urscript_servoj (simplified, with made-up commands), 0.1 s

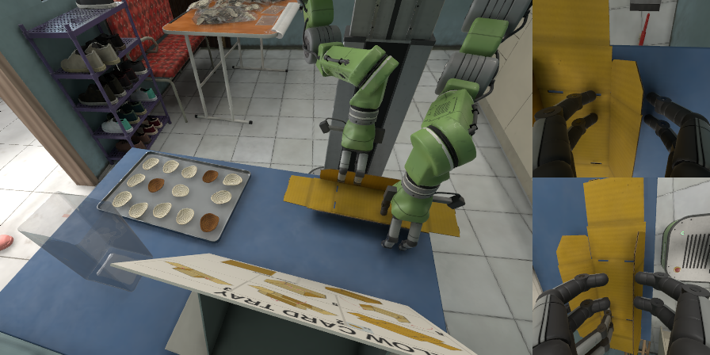R joints -25 -38 64 82 135 116 -12, 412 -67 61, 24 0 -97, -97 4 -24, 32, tips 18 -23 130, 18 25 132, -18 24 131, -18 -23 131. L joints -19 6 36 58 136 126 -25, 511 46 14, -2 0 -100, 100 1 -2, 70, tips 18 42 145, 18 -43 145, -18 -43 145, -18 43 145. Torso joints 711. Base. Camera 901 -127 555, -65 -21 -73, -26 96 -5
right: servoj([-0.4429, -0.6674, 1.1119, 1.4251, 2.3649, 2.0247, -0.2101])
right: rq_move(190)
right: set_thumb([0.018, -0.023, 0.130])
right: set_index([0.018, 0.025, 0.132])
right: set_middle([-0.018, 0.024, 0.131])
right: set_ring([-0.018, -0.023, 0.131])
left: servoj([-0.3313, 0.1069, 0.6241, 1.0091, 2.3770, 2.1987, -0.4312])
left: rq_move(114)
left: set_thumb([0.018, 0.042, 0.145])
left: set_index([0.018, -0.043, 0.145])
left: set_middle([-0.018, -0.043, 0.145])
left: set_ring([-0.018, 0.043, 0.145])
set_torso([0.711])
set_base([0.000, 0.000, 0.0000])

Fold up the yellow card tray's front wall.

right: servoj([-0.4505, -0.7339, 1.2291, 1.3875, 2.2832, 2.2512, -0.3304])
right: rq_move(192)
right: set_thumb([0.018, -0.023, 0.131])
right: set_index([0.018, 0.024, 0.131])
right: set_middle([-0.018, 0.023, 0.130])
right: set_ring([-0.018, -0.023, 0.130])
left: servoj([-0.3388, 0.0884, 0.6019, 1.0336, 2.3994, 2.1431, -0.3953])
left: rq_move(120)
left: set_index([0.018, -0.040, 0.147])
left: set_middle([-0.018, -0.037, 0.147])
left: set_ring([-0.018, 0.044, 0.146])
set_torso([0.710])
set_base([0.000, 0.000, -0.0002])
